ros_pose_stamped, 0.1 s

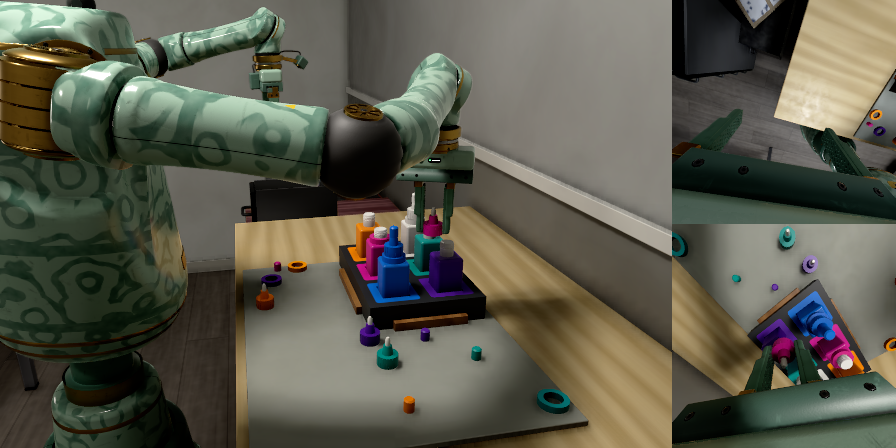R 534 -121 166, 0 0 -100, -88 48 0, 29. L 367 458 254, 1 0 -100, 0 -100 0, 110. Base. Camera 196 -868 449, 22 92 -33, 97 -24 -2
right_pose: {position: {x: 0.5343, y: -0.1212, z: 0.1662}, orientation: {x: -0.509, y: 0.861, z: 0.001, w: 0.001}}
right_gripper: {position: 0.0285}
left_pose: {position: {x: 0.3666, y: 0.4578, z: 0.2536}, orientation: {x: 1.000, y: 0.000, z: 0.003, w: 0.001}}
left_gripper: {position: 0.1100}
base: {forward: 0.0000, left: 0.0000, turn_left: 0.000}

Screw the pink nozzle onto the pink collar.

right_pose: {position: {x: 0.5143, y: -0.0777, z: 0.1815}, orientation: {x: -0.585, y: 0.811, z: 0.001, w: -0.002}}
right_gripper: {position: 0.0144}
left_pose: {position: {x: 0.3667, y: 0.4581, z: 0.2534}, orientation: {x: 1.000, y: 0.000, z: 0.004, w: 0.001}}
